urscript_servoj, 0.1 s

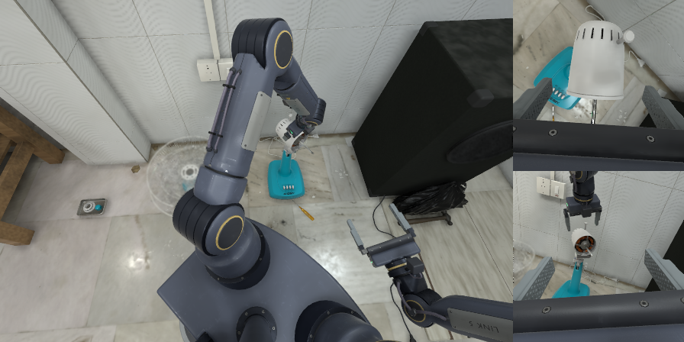R joints 31 59 2 134 102 70 -43, 377 -71 553, 55 83 -7, 81 -51 30, 110. L joints 5 53 -2 94 100 -34 -36, 566 306 455, 31 33 -89, 95 -17 26, 110. Torso joints 175. Camera 22 43 1170, 36 32 -88, 66 -75 0
servoj([0.5368, 1.0224, 0.0384, 2.3441, 1.7743, 1.2157, -0.7499]) # right
rq_move(0) # right
servoj([0.0932, 0.9166, -0.0429, 1.6431, 1.7392, -0.5887, -0.6368]) # left
rq_move(0) # left
set_torso([0.175])

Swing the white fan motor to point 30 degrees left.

servoj([0.0951, 0.9223, -0.0444, 1.6396, 1.7345, -0.5840, -0.6371]) # left
